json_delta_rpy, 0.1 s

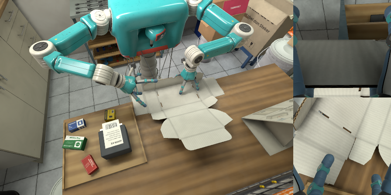R 452 -156 918, 8 70 -71, 98 -18 -7, 126, tips 0 -94 109, 92 0 111, 0 80 119, -26 0 126. L 411 110 810, 3 0 -100, -67 74 -2, 126, tips 0 72 123, 73 0 123, 0 -73 122, -73 0 123. Base. Camera 840 -234 1488, -51 12 -85, 29 96 -4

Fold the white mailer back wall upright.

{"right": {"ring": {"ring_x": 3.2, "ring_y": 0.0, "ring_z": -0.7}}, "left": {"grip": 0.93, "ring": {"ring_x": 1.0, "ring_y": 0.0, "ring_z": 0.3}}}
